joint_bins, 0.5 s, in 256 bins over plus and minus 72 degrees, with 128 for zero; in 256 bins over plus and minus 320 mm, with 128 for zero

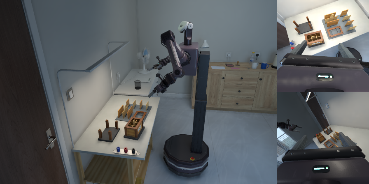R joints -23 53 5 133 -33 19 -110, 396 -85 394, 40 91 -8, 83 -39 -40, 110. L joints 154 32 91 122 74 20 -83, 269 511 377, 65 -21 -73, -38 -92 -8, 110. Torso joints 861. Base. Camera -37 1941 1055, 27 -87 -41, -96 -27 -4

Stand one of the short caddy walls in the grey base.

190 113 73 97 100 111 102 80 128 128 128 128 128 128 128 255 128 128 128 128
